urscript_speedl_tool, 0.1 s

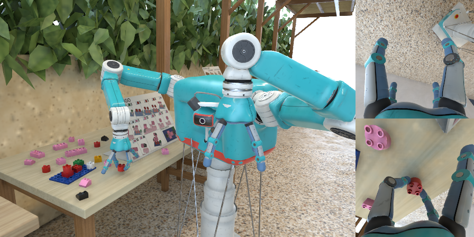R -224 452 1011, -1 100 0, 84 1 -54, 28, tips 0 -21 124, 96 0 109, 0 21 124, -96 0 109. L 122 209 537, 0 100 0, -58 0 82, 126, tips 0 73 123, 73 0 123, 0 -73 123, -73 0 123. Base. Camera 482, 0 24 97, 100 -1 0

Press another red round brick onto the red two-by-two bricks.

speedl(in_tool([-0.085, -0.133, -0.083, 0.01, 0.01, 0.30]), a=5) # right
rq_move(230) # right
set_thumb([0.000, 0.022, -0.009]) # right
set_index([-0.011, 0.000, 0.007]) # right
set_middle([0.000, -0.030, -0.015]) # right
set_ring([0.030, 0.000, 0.025]) # right
speedl(in_tool([0.000, 0.000, 0.000, 0.00, 0.00, 0.00]), a=5) # left
rq_move(0) # left
set_thumb([0.000, 0.000, 0.000]) # left
set_index([0.000, 0.000, 0.000]) # left
set_middle([0.000, 0.000, 0.000]) # left
set_ring([0.000, 0.000, 0.000]) # left
set_base([0.000, 0.000, 0.00])
